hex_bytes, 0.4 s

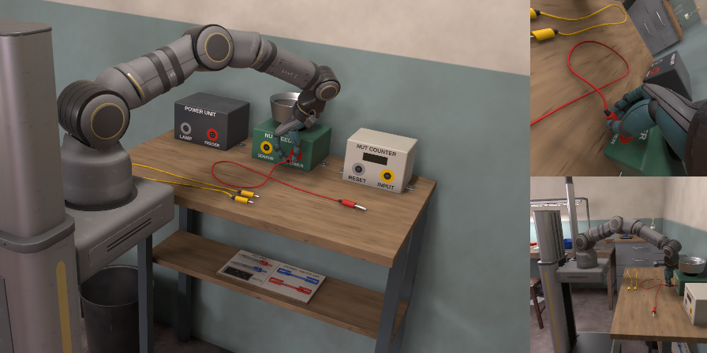R 97 536 1354, 20 98 2, -88 17 43, 10, tips 13 27 104, 18 50 105, 3 51 105. Base. Camera 1381, 3 40 92, 100 -7 0

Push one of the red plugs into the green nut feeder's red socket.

74980A80E800800800FFF82690D7727EE74F79E80179A7D0800800800
